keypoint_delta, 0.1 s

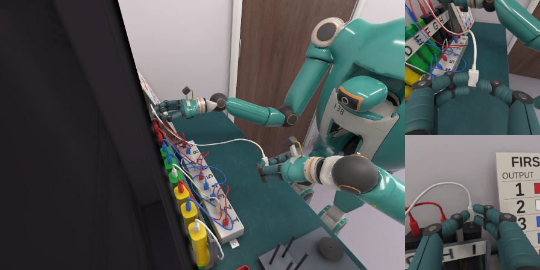R -183 419 625, -97 1 -24, -24 -2 97, 4, tips 0 -13 144, 12 9 146, -12 8 146. L 163 462 402, -49 59 64, 82 5 57, 10, tips 0 15 129, 12 -13 130, -12 -11 130. Base. Camera 633, -3 65 76, 100 4 0

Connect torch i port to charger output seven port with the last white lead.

R490506495496495510500496502t500527484i500478488m500478488 L501502500490496495506497506t500491495i500509495m500506497 B500500500
